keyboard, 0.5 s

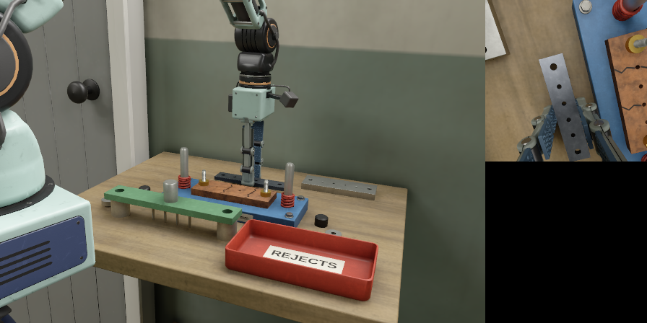R 29 312 870, 0 100 -1, -36 -1 -93, 32. Base. Camera 355, 1 31 95, 100 -3 0

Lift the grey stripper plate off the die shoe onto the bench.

> f18 w2 x31
